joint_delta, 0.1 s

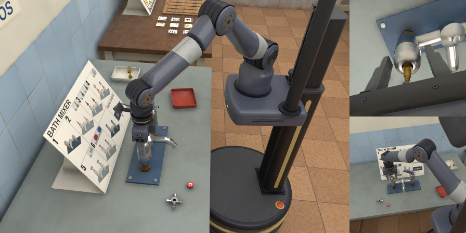R joints -40 57 55 0 68 46, 513 378 951, 0 0 -100, -10 -99 0, 58. Torso joints 549. Base. Camera 429 1111 1732, -2 -75 -66, -100 1 2

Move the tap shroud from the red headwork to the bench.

R500501498500502500460
